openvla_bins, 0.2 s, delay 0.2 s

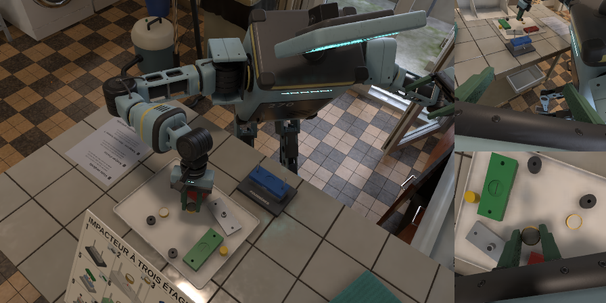R -102 155 985, -10 83 54, -99 -13 3, 29. L 564 -147 1012, -90 39 18, -20 -75 62, 110. Base. Camera 950, 6 -62 -78

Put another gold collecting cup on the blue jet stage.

160 109 127 128 125 124 53 128 128 128 128 128 128 255 128 128 128
